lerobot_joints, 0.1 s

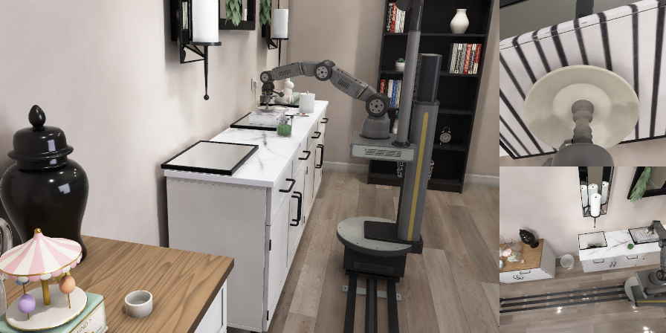R joints 10 55 -10 51 9 74 -16, 677 -155 72, 0 0 -100, 3 100 0, 40. Torso joints 379. Base. Camera 187 2388 525, 22 -93 -29, -97 -23 2
{"j1.pos": 9.5, "j2.pos": 54.9, "j3.pos": -10.3, "j4.pos": 51.2, "j5.pos": 8.7, "j6.pos": 74.3, "j7.pos": -16.1, "grip.pos": 100, "t1.pos": 379.2, "forward.pos": 0.0, "left.pos": 0.0, "turn_left.pos": 0.0}

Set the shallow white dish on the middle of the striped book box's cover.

{"j1.pos": 9.5, "j2.pos": 54.7, "j3.pos": -10.3, "j4.pos": 51.1, "j5.pos": 8.7, "j6.pos": 74.7, "j7.pos": -16.1, "grip.pos": 100, "t1.pos": 379.2, "forward.pos": 0.0, "left.pos": 0.2, "turn_left.pos": 0.0}
